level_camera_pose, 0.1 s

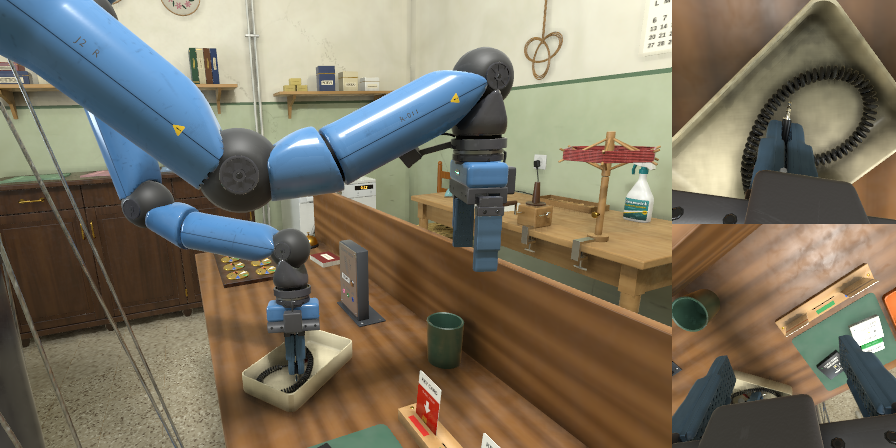R 184 177 534, 0 100 0, -3 0 -100, 94. L -91 443 673, 1 98 -17, -100 0 -7, 6. Camera 465, -1 24 97, 100 4 0
R546544384500600500497500400094 L477611418501598483400500493006

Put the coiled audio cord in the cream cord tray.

L477611418501598483400500493019
